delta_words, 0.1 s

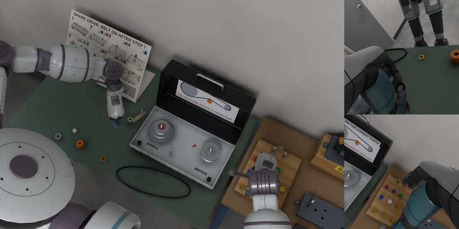R 372 1421 554, 0 100 -1, 48 1 88, 119, tips 21 -14 152, 30 130 154, 6 130 155. L -168 1647 888, 1 100 -1, -26 1 97, 10, tips 24 -36 133, 27 -78 136, 9 -55 79. Base. Camera 2537, 4 87 49, 100 -5 0

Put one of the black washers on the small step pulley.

R right 0 tipaway 0t500500500 L right 58 up 9 near 18 ccw 1 close 10t501494498i501506498m500500500 B500500500
